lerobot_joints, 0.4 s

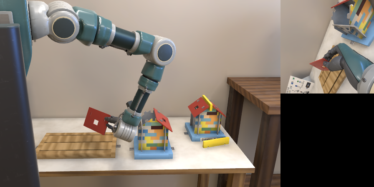R joints 15 76 -103 103 -73 -76 -96, 302 -365 193, 88 47 -4, 40 -79 -46, 0, tips 16 39 124, 25 52 126, 7 52 124, -11 40 107, -22 41 52. Torso joints 893. Base. Camera -722 -89 673, 87 -37 -32, -38 -92 1
{"j1.pos": 14.7, "j2.pos": 76.0, "j3.pos": -103.2, "j4.pos": 102.9, "j5.pos": -72.8, "j6.pos": -76.0, "j7.pos": -96.4, "grip.pos": 0, "thumb_x.pos": 15.6, "thumb_y.pos": 39.2, "thumb_z.pos": 124.1, "index_x.pos": 24.9, "index_y.pos": 52.2, "index_z.pos": 125.8, "middle_x.pos": 7.5, "middle_y.pos": 52.4, "middle_z.pos": 124.5, "ring_x.pos": -10.5, "ring_y.pos": 40.4, "ring_z.pos": 107.4, "little_x.pos": -21.5, "little_y.pos": 40.8, "little_z.pos": 52.2, "t1.pos": 892.5, "forward.pos": 0.0, "left.pos": 0.0, "turn_left.pos": 0.0}

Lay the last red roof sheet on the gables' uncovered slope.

{"j1.pos": 10.5, "j2.pos": 81.8, "j3.pos": -101.3, "j4.pos": 108.5, "j5.pos": -59.4, "j6.pos": -81.5, "j7.pos": -79.3, "grip.pos": 0, "thumb_x.pos": 18.8, "thumb_y.pos": 67.1, "thumb_z.pos": 111.1, "index_x.pos": 20.8, "index_y.pos": 39.6, "index_z.pos": 120.4, "middle_x.pos": 5.2, "middle_y.pos": 40.7, "middle_z.pos": 117.9, "ring_x.pos": -10.9, "ring_y.pos": 40.3, "ring_z.pos": 107.5, "little_x.pos": -21.4, "little_y.pos": 40.8, "little_z.pos": 52.1, "t1.pos": 892.5, "forward.pos": 0.0, "left.pos": -0.1, "turn_left.pos": 0.0}
